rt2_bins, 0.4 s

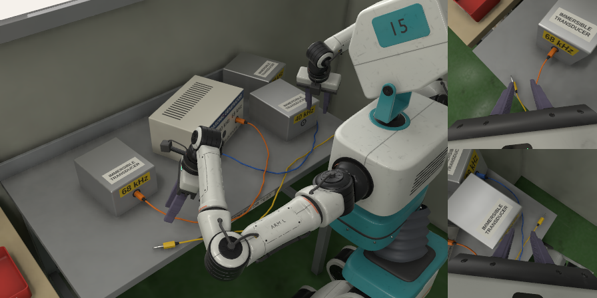R 392 -163 989, 13 -32 -94, -92 -39 0, 44. L 395 471 952, 24 34 -91, 74 -67 -5, 44. Base. Camera -346 981 1919, 55 -53 -64, -69 -72 0

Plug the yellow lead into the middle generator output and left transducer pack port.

0 103 97 105 125 126 69 168 103 131 116 122 123 159 167 128 128 128
